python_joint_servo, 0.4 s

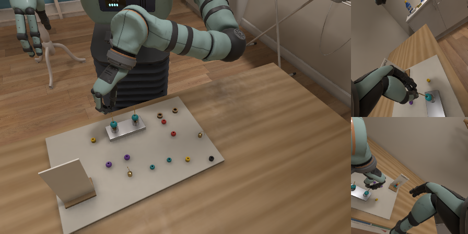R joints 106 78 -64 129 -130 105 -136, 435 -170 1135, 0 0 -100, 100 0 0, 81, tips 13 -10 103, 18 89 104, 3 90 105. L joints 76 28 -51 103 81 -97 69, 494 -52 978, 0 0 -100, -76 64 0, 7, tips 12 -28 105, 20 -47 106, 6 -49 105. Torso joints 230. Camera 895 31 1401, -63 14 -76, 13 99 8
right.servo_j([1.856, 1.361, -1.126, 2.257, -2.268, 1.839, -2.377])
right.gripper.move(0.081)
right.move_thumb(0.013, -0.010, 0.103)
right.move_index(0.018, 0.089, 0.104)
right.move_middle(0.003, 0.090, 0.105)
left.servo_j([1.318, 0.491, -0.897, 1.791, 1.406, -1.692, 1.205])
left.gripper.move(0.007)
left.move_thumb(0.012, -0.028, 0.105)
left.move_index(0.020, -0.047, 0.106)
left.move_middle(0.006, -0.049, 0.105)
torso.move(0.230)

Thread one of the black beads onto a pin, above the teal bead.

left.servo_j([1.285, 0.486, -0.911, 1.794, 1.362, -1.667, 1.192])
left.gripper.move(0.000)
left.move_thumb(0.013, -0.034, 0.103)
left.move_index(0.019, -0.043, 0.105)
left.move_middle(0.005, -0.047, 0.104)
